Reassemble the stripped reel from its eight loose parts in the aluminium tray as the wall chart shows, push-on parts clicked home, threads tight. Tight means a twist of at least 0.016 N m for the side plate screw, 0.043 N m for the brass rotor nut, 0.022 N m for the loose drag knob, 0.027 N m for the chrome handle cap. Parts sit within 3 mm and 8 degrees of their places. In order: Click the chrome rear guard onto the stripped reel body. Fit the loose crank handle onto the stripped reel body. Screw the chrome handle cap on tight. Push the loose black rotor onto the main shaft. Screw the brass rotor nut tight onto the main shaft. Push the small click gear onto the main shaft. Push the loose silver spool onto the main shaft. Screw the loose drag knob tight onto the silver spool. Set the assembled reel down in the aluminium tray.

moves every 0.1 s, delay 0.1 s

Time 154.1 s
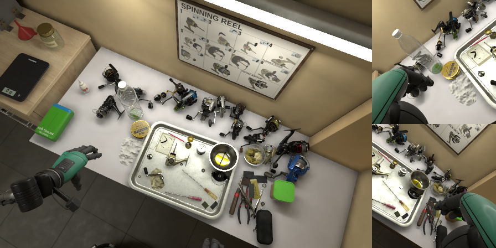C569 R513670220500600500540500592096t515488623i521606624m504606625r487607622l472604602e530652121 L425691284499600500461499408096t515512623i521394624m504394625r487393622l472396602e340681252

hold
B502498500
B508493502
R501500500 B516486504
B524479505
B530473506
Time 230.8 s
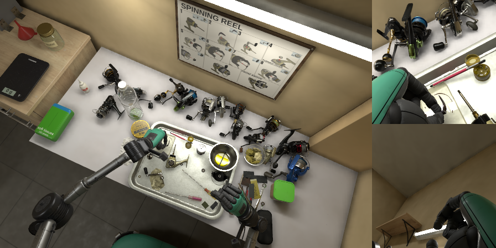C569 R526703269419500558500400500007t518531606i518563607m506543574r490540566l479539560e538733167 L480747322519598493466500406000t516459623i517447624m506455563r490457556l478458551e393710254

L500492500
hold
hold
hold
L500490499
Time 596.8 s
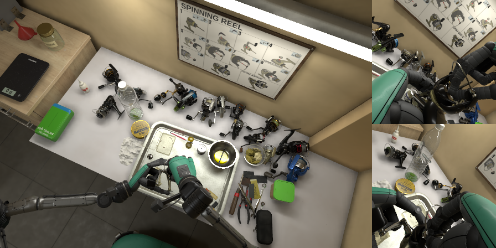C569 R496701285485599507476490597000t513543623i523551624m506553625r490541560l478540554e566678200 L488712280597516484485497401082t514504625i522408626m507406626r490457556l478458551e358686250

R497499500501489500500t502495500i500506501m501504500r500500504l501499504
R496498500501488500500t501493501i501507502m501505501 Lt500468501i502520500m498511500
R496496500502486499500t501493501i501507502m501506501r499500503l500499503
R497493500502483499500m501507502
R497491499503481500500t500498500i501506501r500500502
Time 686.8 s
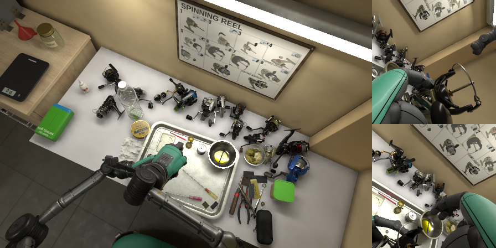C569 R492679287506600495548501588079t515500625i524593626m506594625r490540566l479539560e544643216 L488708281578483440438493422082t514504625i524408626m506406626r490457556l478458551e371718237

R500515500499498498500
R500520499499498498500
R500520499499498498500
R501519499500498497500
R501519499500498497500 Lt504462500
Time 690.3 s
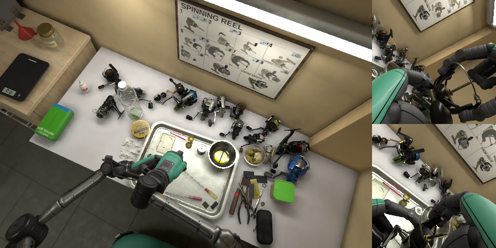C569 R493696286511599495545500590058t515508625i525583626m505579625r490540560l479540554e546649216 L488708281578483440438493422082t516505625i524408626m506406626r490457556l478458551e371718237

Rr500501497l500501498
hold
hold
Rr499501499l500501499
hold
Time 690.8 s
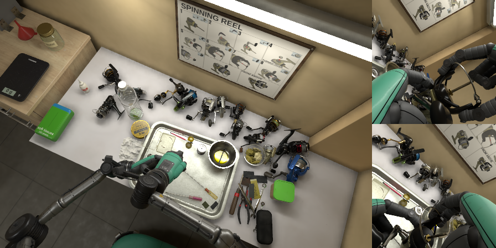C569 R493696286511599495545500590058t516508625i525583626m505579625r490541557l478541552e546649216 L488708281578483440438493422082t516505625i524408626m506406626r490457556l478458551e371718237

hold
Rr500502499l500501499
Lt500462500i499524499
hold
hold
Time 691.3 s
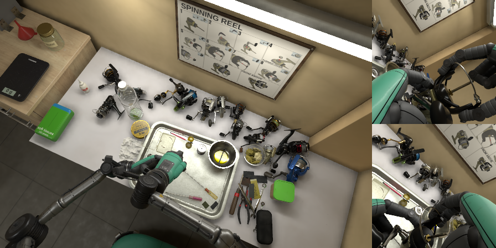C569 R493696286511599495545500590058t516508625i525583626m505579625r490543556l478542551e546649216 L488708281578483440438493422082t516505625i524408626m506406626r490457556l478458551e371718237

Lt500481502i499512500m500507500
Lt501500500i499500500m500501500
Lt500501500i500499500m500499500
Lt500501500i500499500m500499500
Lt500501500i501498500m500498500
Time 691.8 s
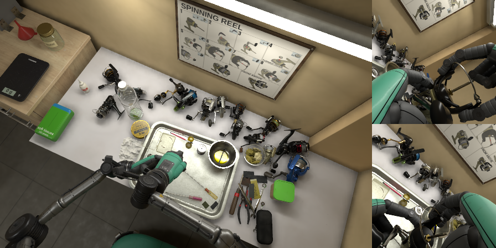C569 R493696286511599495545500590058t515508625i525583626m505579625r490543556l478542551e546649216 L488708281578483440438493422087t516507625i523406626m506404626r490457556l478458551e371718237

Lt500502500i500498501m500498500
Lt500504499i501492500m500492500r500502503l500502503
Lt499503499i500492499r500501503l500501503
Lt499501500i500495499m500495499r500502506l501502506
Lr500500504l500500504
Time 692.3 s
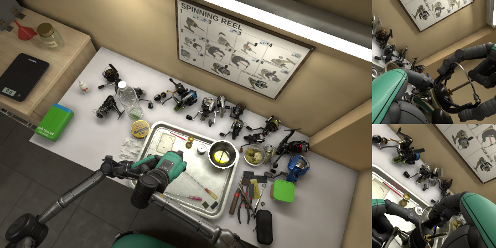C569 R493696286511599495545500590058t515509625i525583626m505579625r490543556l478542551e546649216 L488708281578483440438493422096t516511624i524397625m506397626r490458559l478459553e371718237

Ri496481497 Lr500501503l500500503
Lr500500502l500500502
Lr500500502
Lr500500502
Lr500500502l500500501
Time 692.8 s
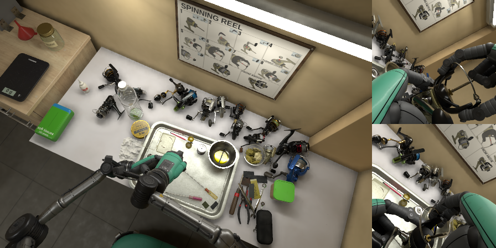C569 R493696286511599495545500590057t515508625i525583625m505579625r490543556l478542551e546649216 L488708281578483440438493422096t515510624i524397625m506396625r490459564l478460558e371718237

hold
Lr500501501l501501501
Lr500501501
hold
hold
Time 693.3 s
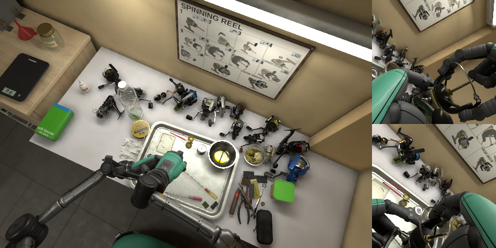C569 R493696286511599495545500590057t515508625i525583625m505579625r490543556l478542551e546649216 L488708281578483440438493422096t515510624i524397625m506396625r490460566l479461559e371718237

L500500499501498502500t500502499i500498499m500498500
L499499499501496504500
L499499498502495504500
L499499498502495504500i500497499
L499500498502495504500
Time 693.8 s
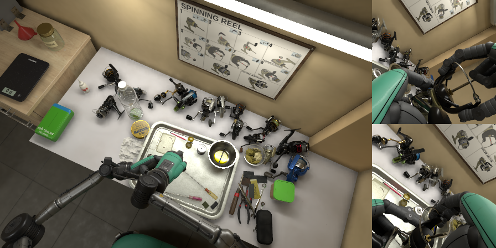C569 R493696286511599495545500590057t515508625i525583625m505579625r490543556l478542551e546649216 L488708280582487444443492419096t515511623i523399626m506394625r490460566l479461559e368715237

L499499499502495505500
L500499499502495505500
L500499499502495504500
L500499499502495504500
L499499498502495504500
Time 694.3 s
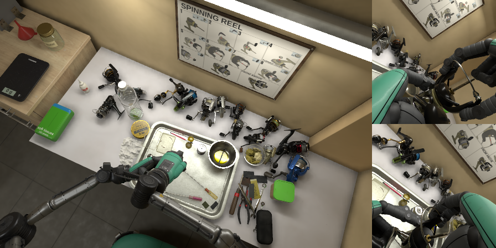C569 R493696286511599495545500590057t515508624i525583625m505579625r490543556l478542551e546649216 L488708280587495451451491413096t515512623i523397625m506394625r490460566l479461559e363710238

Rt503528496m502488497
Lt500499500
hold
hold
hold
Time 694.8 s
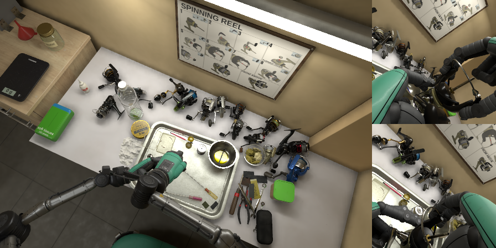C569 R493696286511599495544500590057t514509624i525583625m505579625r490543556l478542551e546649216 L488708280589498454454491412096t515511623i523397625m506394625r490460566l479461559e361708239

hold
L500499500500500501500t500499500
Lt501497500
Lt501493502i500502500m500504500
Rt504528496i495480497 L500499499501500501500
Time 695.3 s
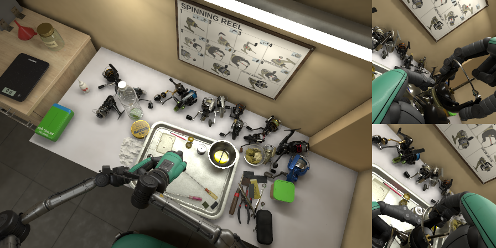C569 R493696286511599495545500590057t514509624i525583625m505579625r490543556l478542551e546649216 L488708280589499454454490412096t515509623i523397625m506394625r490460566l479461559e361707239

L500499500501500502500
L500498500501500503500t500498501i501497499
L500498500501500504500i501496498
L500498499502500504500i501495498
L500499500502500503500i501495498
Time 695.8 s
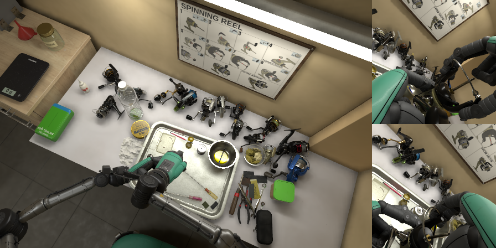C569 R493696286511599495544500590057t515509624i523584625m505579625r490543556l478542551e546649216 L488708280589503454455490411092t515506624i524401626m506398625r490460566l479461559e360703242

L500499500501501503500i500495497
L500499500501501503500i500495497
Li500494496
L499499500i500498499
Rm502490497
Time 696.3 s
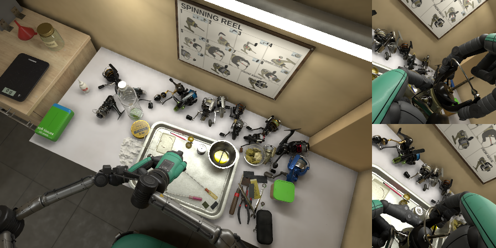C569 R493696286511599495544500590057t515509624i523584625m505578625r490543556l478542551e546649216 L488708280588507453454490412093t515506625i524397625m506398625r490460566l479461559e360701243

Li500502501
Rm502494499 Lt501498500i500502501
Lt501502498i500497499m500495500
Li500496499
Lt501503499
